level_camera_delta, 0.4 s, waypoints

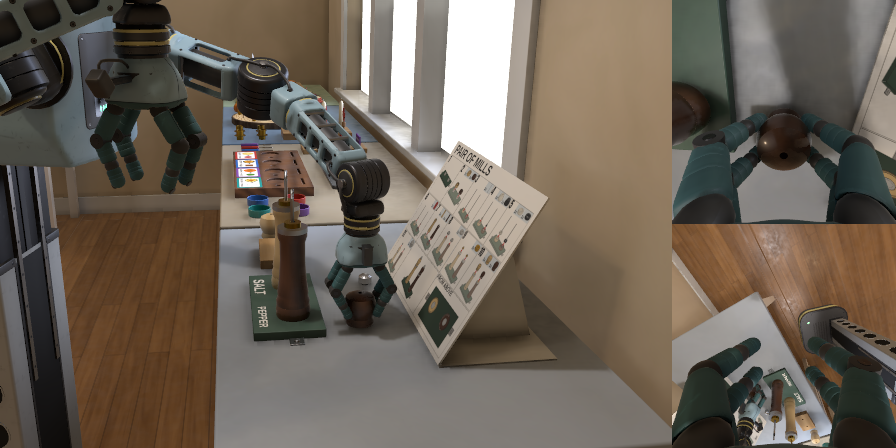R -210 200 795, 0 100 0, -95 0 32, 48, tips 18 -32 131, 19 33 131, -19 32 131, -19 -32 131. L 46 506 1111, 0 100 0, 98 0 21, 34, tips 19 25 130, 19 -25 131, -19 -25 131, -19 25 131. Base. Camera 542, 0 31 95, 100 -1 0

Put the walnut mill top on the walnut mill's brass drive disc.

R500500500500500500499t500500500i500500500m500500500r500500500 L488348500500501500486t500488497i500520493m500520493r500480493 B500500500
